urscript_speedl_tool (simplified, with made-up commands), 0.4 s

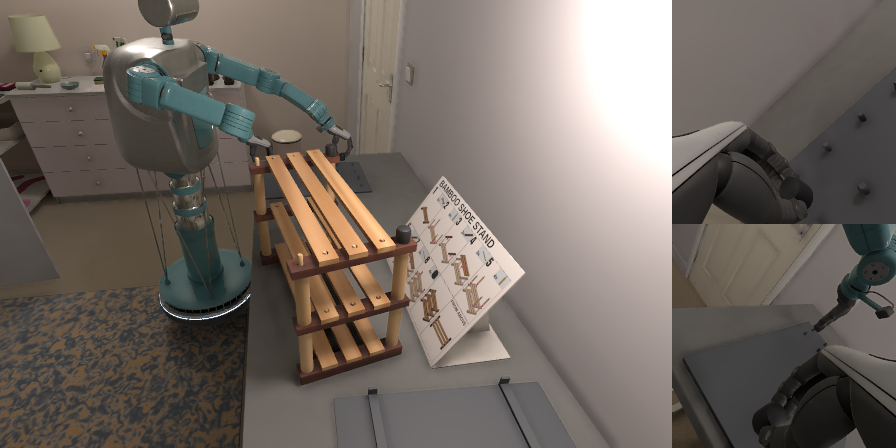R -299 684 1482, 0 100 -1, 90 0 43, 19, tips 16 25 124, 21 62 125, 4 58 125. L 30 696 1609, 1 100 0, -99 1 -17, 20, tips 15 -28 125, 21 -64 126, 4 -62 125. Base. Camera 767, 0 55 83, 100 0 0

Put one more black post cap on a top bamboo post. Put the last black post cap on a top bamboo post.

right: speedl(in_tool([-0.128, 0.048, -0.168, 0.01, 0.00, -0.16]), a=5)
right: rq_move(242)
right: set_thumb([-0.002, 0.002, 0.001])
right: set_index([0.000, 0.000, 0.000])
right: set_middle([0.000, 0.000, 0.000])
left: speedl(in_tool([-0.027, 0.048, -0.166, -0.01, 0.01, 0.19]), a=5)
left: rq_move(240)
left: set_thumb([0.000, -0.008, -0.003])
left: set_index([0.000, 0.006, -0.003])
left: set_middle([0.000, 0.000, 0.000])
set_base([0.000, 0.000, 0.000])
